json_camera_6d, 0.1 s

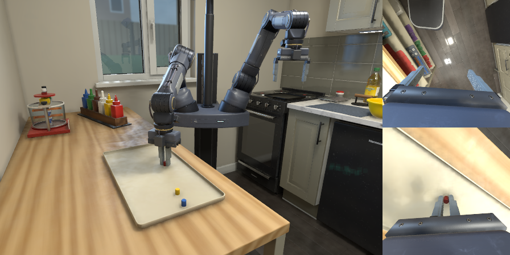R -97 128 867, 0 95 30, 92 12 -37, 13. L 412 -205 978, 0 96 30, 100 0 0, 110. Base. Camera 395, 0 -96 -29
{"right": {"position": [-0.097, 0.128, 0.867], "rotation": [0.384, -0.275, 0.882, 0.923, 0.116, -0.366], "gripper": 0.013}, "left": {"position": [0.412, -0.205, 0.978], "rotation": [0.001, -0.296, 0.955, 1.000, 0.001, -0.001], "gripper": 0.110}, "base": [0.000, 0.000, 0.000]}

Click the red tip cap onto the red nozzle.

{"right": {"position": [-0.098, 0.124, 0.865], "rotation": [0.384, -0.274, 0.882, 0.923, 0.114, -0.367], "gripper": 0.000}, "left": {"position": [0.412, -0.205, 0.978], "rotation": [0.001, -0.295, 0.955, 1.000, 0.001, -0.001], "gripper": 0.110}, "base": [0.000, 0.000, 0.000]}
